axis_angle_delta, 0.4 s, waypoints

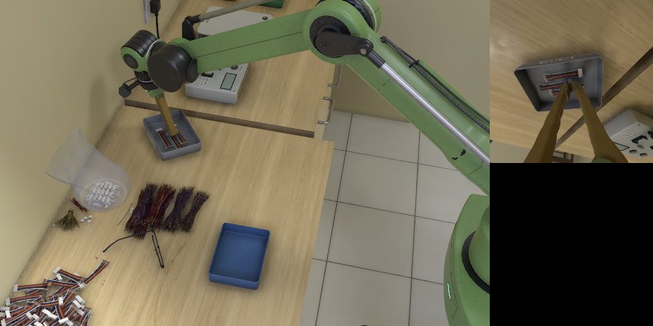R 874 -319 24, -22 -9 -97, 64 -76 -8, 3. Camera 427 957 1189, 14 -71 -69, -97 -22 3

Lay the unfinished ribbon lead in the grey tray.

position: 0.0 -0.1 0.0; gripper: 1.8
